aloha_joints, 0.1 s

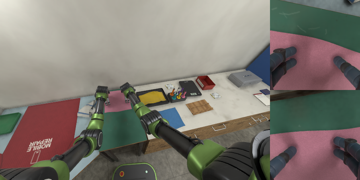R joints -24 40 45 -17 -49 -154, 708 34 869, -1 -1 -100, -100 -8 1, 66, tips 0 -42 145, 12 41 146, -12 41 147. L joints -2 26 70 -11 -58 -162, 692 221 870, -1 -1 -100, 97 24 -1, 66, tips 0 42 146, 12 -41 147, -12 -40 147. Torso joints 679. Base. Camera 113 -4 1681, 65 -4 -76, -7 -100 0
[-0.029, 0.453, 1.216, -0.199, -1.004, -2.823, 0.52, 0.000, 0.042, 0.146, 0.012, -0.041, 0.147, -0.012, -0.040, 0.147, -0.421, 0.705, 0.787, -0.288, -0.853, -2.685, 0.52, 0.000, -0.042, 0.145, 0.012, 0.041, 0.146, -0.012, 0.041, 0.147, 0.679, 0.000, 0.000, 0.000]

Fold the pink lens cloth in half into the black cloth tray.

[-0.029, 0.452, 1.212, -0.200, -0.998, -2.823, 0.52, 0.000, 0.043, 0.146, 0.012, -0.041, 0.147, -0.012, -0.041, 0.147, -0.421, 0.707, 0.779, -0.290, -0.845, -2.682, 0.52, 0.000, -0.042, 0.145, 0.012, 0.041, 0.146, -0.012, 0.041, 0.147, 0.679, 0.000, 0.000, 0.000]
